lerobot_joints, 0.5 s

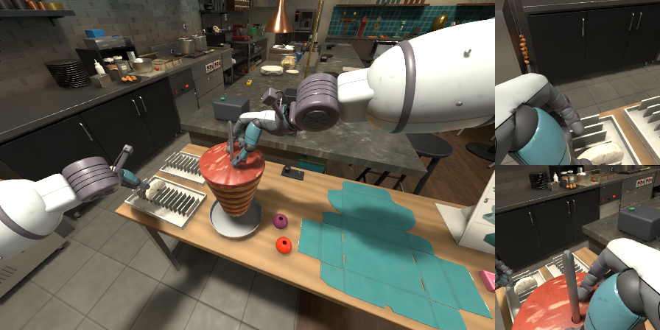R joints 144 40 -117 122 79 -26 80, 611 88 319, -25 52 -82, 91 42 0, 27, tips 21 25 153, 22 91 155, 8 55 93. L joints 32 74 -15 129 29 -84 126, 623 457 137, 45 -21 -87, -30 -95 7, 36, tips 22 -30 153, 30 -86 155, 6 -87 154. Torso joints 432. Base. Head 6 41. Camera 222 9 623, 75 8 -66, 10 -99 0
{"right_j1.pos": 143.7, "right_j2.pos": 39.7, "right_j3.pos": -116.7, "right_j4.pos": 122.2, "right_j5.pos": 78.6, "right_j6.pos": -25.6, "right_j7.pos": 80.0, "right_grip.pos": 23, "right_thumb_x.pos": 21.2, "right_thumb_y.pos": 25.0, "right_thumb_z.pos": 153.3, "right_index_x.pos": 21.8, "right_index_y.pos": 90.7, "right_index_z.pos": 154.7, "right_middle_x.pos": 8.5, "right_middle_y.pos": 54.5, "right_middle_z.pos": 93.1, "left_j1.pos": 31.8, "left_j2.pos": 73.5, "left_j3.pos": -15.0, "left_j4.pos": 129.5, "left_j5.pos": 28.9, "left_j6.pos": -84.0, "left_j7.pos": 126.4, "left_grip.pos": 30, "left_thumb_x.pos": 21.7, "left_thumb_y.pos": -30.1, "left_thumb_z.pos": 153.2, "left_index_x.pos": 29.8, "left_index_y.pos": -86.4, "left_index_z.pos": 154.5, "left_middle_x.pos": 5.6, "left_middle_y.pos": -86.7, "left_middle_z.pos": 154.3, "t1.pos": 431.9, "forward.pos": 0.0, "left.pos": 0.0, "turn_left.pos": 0.0, "pan.pos": 5.8, "tilt.pos": 41.3}

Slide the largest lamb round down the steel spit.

{"right_j1.pos": 143.7, "right_j2.pos": 39.7, "right_j3.pos": -116.7, "right_j4.pos": 122.2, "right_j5.pos": 78.6, "right_j6.pos": -25.6, "right_j7.pos": 79.9, "right_grip.pos": 23, "right_thumb_x.pos": 21.1, "right_thumb_y.pos": 25.3, "right_thumb_z.pos": 153.3, "right_index_x.pos": 21.4, "right_index_y.pos": 91.3, "right_index_z.pos": 154.7, "right_middle_x.pos": 8.4, "right_middle_y.pos": 54.8, "right_middle_z.pos": 92.5, "left_j1.pos": 33.2, "left_j2.pos": 70.9, "left_j3.pos": -18.2, "left_j4.pos": 129.5, "left_j5.pos": 21.7, "left_j6.pos": -86.1, "left_j7.pos": 126.0, "left_grip.pos": 31, "left_thumb_x.pos": 21.8, "left_thumb_y.pos": -29.8, "left_thumb_z.pos": 153.2, "left_index_x.pos": 29.8, "left_index_y.pos": -86.6, "left_index_z.pos": 154.6, "left_middle_x.pos": 5.6, "left_middle_y.pos": -86.0, "left_middle_z.pos": 153.9, "t1.pos": 432.0, "forward.pos": -0.1, "left.pos": -0.1, "turn_left.pos": 0.0, "pan.pos": 5.9, "tilt.pos": 41.2}
